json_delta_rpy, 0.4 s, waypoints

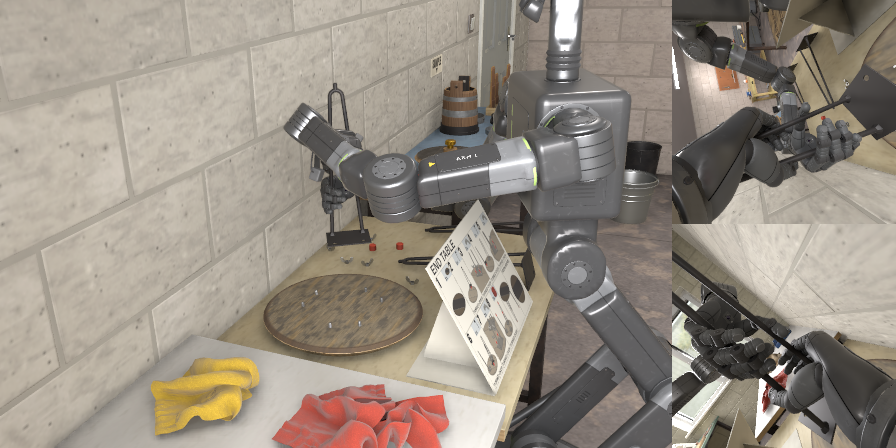R 435 -129 299, -35 94 2, 94 35 5, 32, tips 16 16 123, 21 68 124, 5 58 122, -13 65 120, -28 85 109. L 450 -173 347, 21 -73 -64, 97 22 7, 27, tips 17 -22 123, 19 -69 123, 4 -58 121, -12 -65 122, -27 -66 108. Base. Camera 381 1360 818, 5 -93 -37, -100 -4 -4

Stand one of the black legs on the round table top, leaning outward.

{"right": {"position": {"x": 2.3, "y": -2.5, "z": 0.1}, "rotation": {"roll": -0.4, "pitch": -0.3, "yaw": 0.2}, "grip": 0.38, "thumb": {"thumb_x": -0.2, "thumb_y": -2.1, "thumb_z": 0.1}, "index": {"index_x": -0.1, "index_y": 3.0, "index_z": 0.1}, "middle": {"middle_x": 0.0, "middle_y": 2.6, "middle_z": 0.0}, "ring": {"ring_x": 0.0, "ring_y": 3.0, "ring_z": 0.1}, "little": {"little_x": -0.1, "little_y": 2.7, "little_z": 0.0}}, "left": {"position": {"x": -2.1, "y": 0.6, "z": 0.0}, "rotation": {"roll": 0.3, "pitch": 0.5, "yaw": -0.2}, "grip": 0.11, "thumb": {"thumb_x": 1.0, "thumb_y": -35.0, "thumb_z": -12.0}, "index": {"index_x": 0.4, "index_y": 20.7, "index_z": -5.9}, "middle": {"middle_x": 0.0, "middle_y": 0.7, "middle_z": -0.4}, "ring": {"ring_x": 0.0, "ring_y": 0.2, "ring_z": 0.0}, "little": {"little_x": -0.9, "little_y": 2.0, "little_z": 0.0}}, "base": {"forward": 0.2, "left": 0.1, "turn_left": 0.0}}
